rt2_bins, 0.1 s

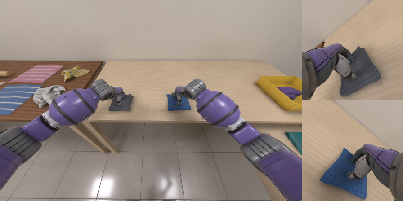R 600 -165 817, 3 0 -100, 100 1 3, 39, tips 15 21 124, 21 75 125, 4 75 125, -12 75 122. L 592 187 817, 3 -1 -100, -100 -1 -3, 38, tips 15 -21 124, 21 -75 126, 4 -75 125, -12 -75 121. Base. Head 0 48. Camera 171 0 1291, 67 0 -74, 0 -100 0

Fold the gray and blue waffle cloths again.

0 120 128 128 128 128 128 144 128 128 128 128 128 128 129 127 129 128 128 128 120 128 127 128 128 128 146 128 128 128 128 128 128 128 128 128 128 128 128 128 128 128 128 128
